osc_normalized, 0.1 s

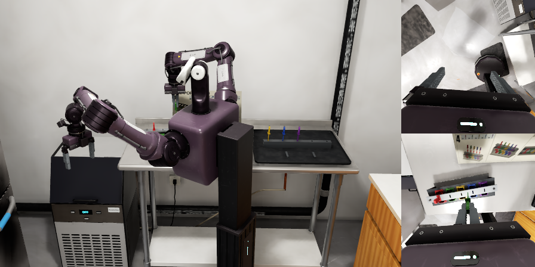R 495 -333 275, -1 -3 -100, -82 -57 3, 6. L 437 390 273, 0 2 -100, -4 -100 -2, 110. Base. Camera -771 1309 1067, 50 -75 -42, -83 -56 0

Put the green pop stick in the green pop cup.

[-0.018, -0.061, -0.013, 0.011, -0.002, 0.006, 1.00, -0.021, -0.060, 0.021, 0.015, 0.001, -0.034, -1.00, 0.058, 0.067, 0.048]
